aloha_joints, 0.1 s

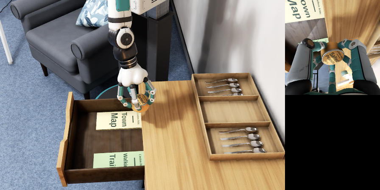R joints -46 43 117 64 14 -90, 369 398 226, 0 31 -95, 26 92 30, 59, tips 0 -38 146, 35 -12 146, 22 30 146, -22 30 146, -35 -12 146. Torso joints 772. Camera 957 931 1008, -54 -48 -69, -66 75 0
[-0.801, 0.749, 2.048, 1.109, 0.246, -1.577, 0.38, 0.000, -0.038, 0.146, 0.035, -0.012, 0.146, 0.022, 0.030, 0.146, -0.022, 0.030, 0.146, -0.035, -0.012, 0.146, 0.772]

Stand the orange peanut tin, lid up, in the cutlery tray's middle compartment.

[-0.919, 0.724, 2.040, 1.008, 0.234, -1.385, 0.28, 0.000, -0.021, 0.140, 0.014, -0.004, 0.136, 0.008, 0.012, 0.137, -0.007, 0.011, 0.137, -0.013, -0.005, 0.137, 0.772]
